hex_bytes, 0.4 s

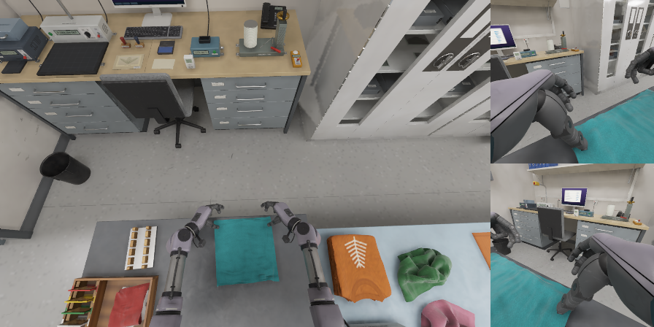R 96 897 154, -60 80 8, -20 -24 95, 63, tips 9 -9 123, 24 80 126, 5 57 125, -11 40 66, -27 38 60. L -119 897 145, 57 81 14, -10 24 -96, 62, tips 9 9 123, 23 -80 126, 5 -57 126, -11 -40 66, -27 -38 60. Base. Camera 1731, 0 91 41, 100 0 0

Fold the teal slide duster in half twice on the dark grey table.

7D97E78418008008005888008008008008008008008008008008008008008008007D680A83B8008008005AA800800800800800800800800800800800800800800800800800800
